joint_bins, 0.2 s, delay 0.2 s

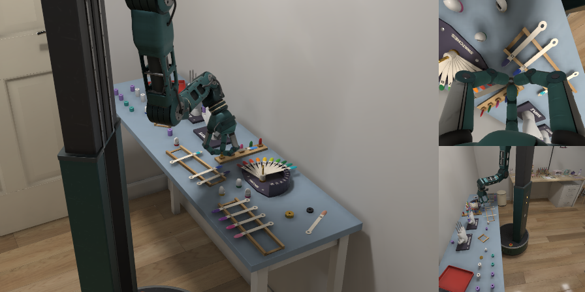R joints -75 1 88 -38 -100 -77, 220 258 864, -1 0 -100, -85 52 1, 11, tips 0 -15 137, 11 6 136, -13 7 137. Torso joints 837. Base. Camera 444 -1397 1870, -12 85 -50, 99 14 -1

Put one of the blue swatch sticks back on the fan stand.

157 142 109 126 142 117 0 128 128 128 128 128 128 128 128 128 128 128 128 128
